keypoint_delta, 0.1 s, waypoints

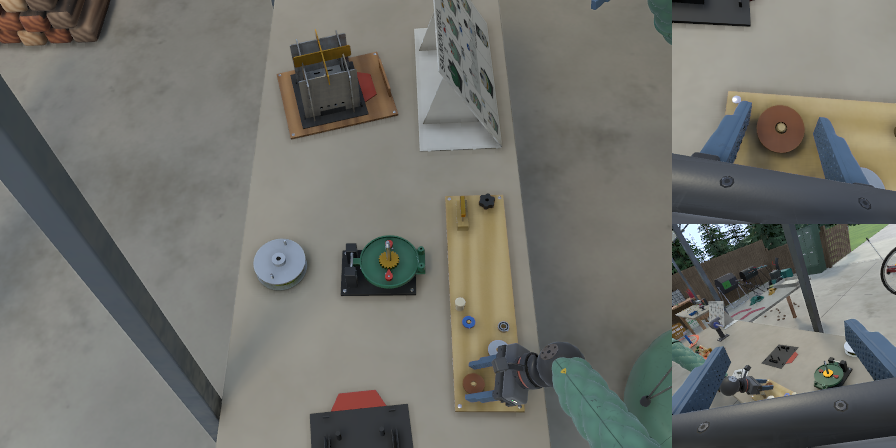R 334 923 1090, -74 7 -66, -66 12 75, 110. L 134 1452 549, -72 68 14, 20 0 98, 61. Camera 1484, -9 83 55, 99 10 0

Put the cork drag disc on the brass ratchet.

R499501500500499501500499501 L500500500495501479503500521
